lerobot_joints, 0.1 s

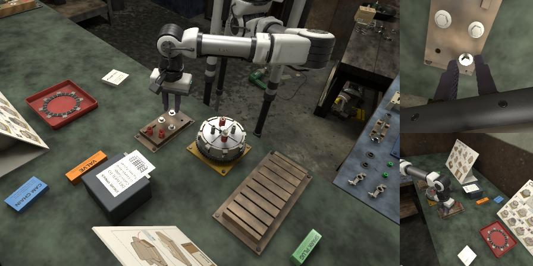R joints -45 105 84 119 74 88 -85, 641 -116 48, 0 0 -100, 19 -98 0, 24. Torso joints 543. Base. Camera 1192 152 610, -64 -20 -74, -36 93 7
{"j1.pos": -45.2, "j2.pos": 105.3, "j3.pos": 83.6, "j4.pos": 118.6, "j5.pos": 73.5, "j6.pos": 88.3, "j7.pos": -84.7, "grip.pos": 22, "t1.pos": 543.2, "forward.pos": 0.0, "left.pos": 0.0, "turn_left.pos": 0.0}

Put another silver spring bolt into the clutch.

{"j1.pos": -45.3, "j2.pos": 104.7, "j3.pos": 84.9, "j4.pos": 119.1, "j5.pos": 74.7, "j6.pos": 87.4, "j7.pos": -85.3, "grip.pos": 0, "t1.pos": 543.2, "forward.pos": -0.2, "left.pos": 0.1, "turn_left.pos": 0.0}
